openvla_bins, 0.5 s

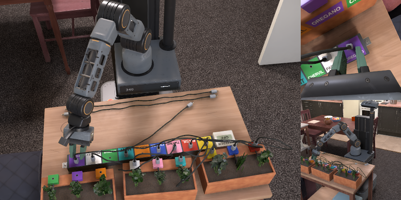R -261 193 1210, -12 93 34, -99 -15 7, 24. Base. Camera 1886, 0 -61 -79

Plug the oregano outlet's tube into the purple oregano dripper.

139 75 97 143 140 128 66 128 128 128
